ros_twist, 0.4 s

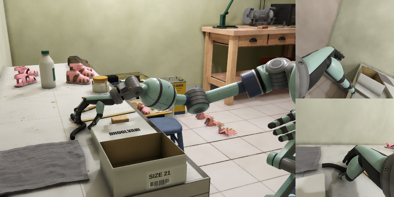R 757 -543 670, 57 7 -82, 56 -76 33, 36, tips 15 21 124, 21 73 126, 4 72 125, -12 73 121. L 533 38 794, 62 -64 -45, -78 -52 -34, 96, tips 15 12 123, 21 -106 124, 4 -106 125, -13 -107 122. Camera 1169 377 1070, -58 -76 -30, -80 60 0

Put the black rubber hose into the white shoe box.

right_twist: {linear: {x: -0.017, y: -0.022, z: -0.003}, angular: {x: -0.30, y: 0.44, z: 0.41}}
right_gripper: {position: 0.036}
right_thumb: {thumb_x: 0.000, thumb_y: 0.000, thumb_z: 0.000}
right_index: {index_x: 0.000, index_y: 0.000, index_z: 0.000}
right_middle: {middle_x: 0.000, middle_y: 0.000, middle_z: 0.000}
right_ring: {ring_x: 0.000, ring_y: 0.000, ring_z: 0.000}
left_twist: {linear: {x: 0.000, y: 0.000, z: 0.000}, angular: {x: 0.00, y: 0.00, z: 0.00}}
left_gripper: {position: 0.096}
left_thumb: {thumb_x: 0.000, thumb_y: 0.000, thumb_z: 0.000}
left_index: {index_x: 0.000, index_y: 0.000, index_z: 0.000}
left_middle: {middle_x: 0.000, middle_y: 0.000, middle_z: 0.000}
left_ring: {ring_x: 0.000, ring_y: 0.000, ring_z: 0.000}
